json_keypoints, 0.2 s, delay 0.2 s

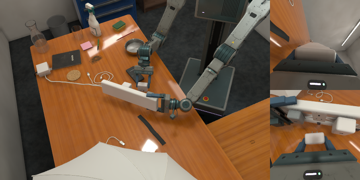R 653 -313 99, 67 15 -73, 20 -98 -2, 60. L 760 -235 112, 22 -98 1, -17 -3 99, 94. Camera 1492 96 1282, -53 -30 -79, -38 92 -9
{"right": {"points": [572.6, -330.5, 185.9, 645.0, -273.7, 99.2, 660.8, -351.7, 97.8]}, "left": {"points": [734.2, -117.8, 110.4, 750.6, -236.5, 167.7, 769.8, -233.5, 55.5]}}

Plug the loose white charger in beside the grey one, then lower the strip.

{"right": {"points": [571.7, -306.2, 193.6, 660.1, -274.8, 111.2, 654.5, -343.7, 108.0]}, "left": {"points": [732.3, -116.4, 110.2, 749.2, -233.5, 165.7, 766.6, -233.6, 63.8]}}
